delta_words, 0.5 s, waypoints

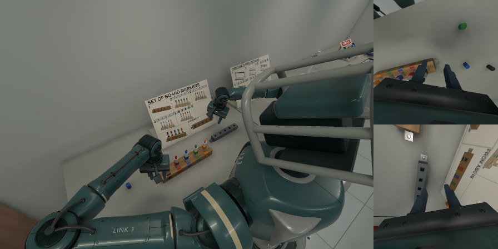R 168 680 718, -2 98 19, -87 -11 48, 42. L -121 647 342, 0 100 1, -100 1 -9, 42. Base. Camera 811, 0 71 71, 100 0 0

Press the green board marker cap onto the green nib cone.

R right 61 down 20 away 132 tipaway 12 ccw 17 tipright 4 L left 56 down 63 near 102 tipnear 1 ccw 21 B500500500
